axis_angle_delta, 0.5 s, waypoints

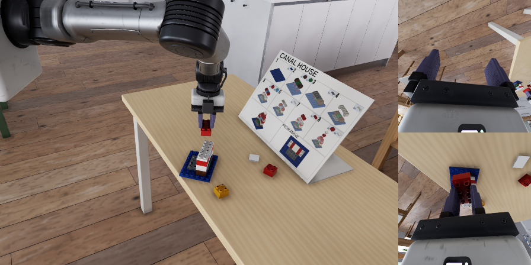R 136 -601 133, 0 0 -100, 7 -100 0, 24. L 521 177 300, 7 -6 -100, 7 -100 7, 94. Base. Camera -675 -606 640, 83 3 -56, 6 -100 5

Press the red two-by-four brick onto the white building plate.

right position: -5.8 -0.5 -0.8; rotation: 0.00 -0.01 -1.00 14.5; gripper: 0.0
left position: 0.0 0.0 0.0
base: 0.0 0.0 0.0
